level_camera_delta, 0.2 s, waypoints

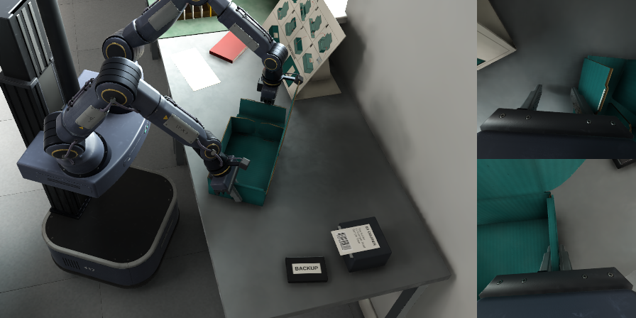R 56 1266 886, 44 89 -12, -26 0 -97, 9. L 161 1264 1261, 0 100 0, -25 0 -97, 58. Base. Camera 2037, 3 78 63, 100 -4 0

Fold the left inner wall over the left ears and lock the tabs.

R502506500499501498497 L491437465500502500506 B500500500
